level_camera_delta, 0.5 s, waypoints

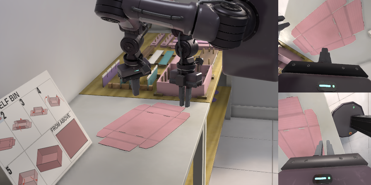R 145 657 1586, -4 100 -7, 82 -1 -57, 12. L -34 602 1579, 2 96 26, -92 12 -38, 0. Base. Camera 750, -1 36 93, 100 4 0

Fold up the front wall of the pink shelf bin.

R488527476504503498489 L509559500517538504501 B500500500
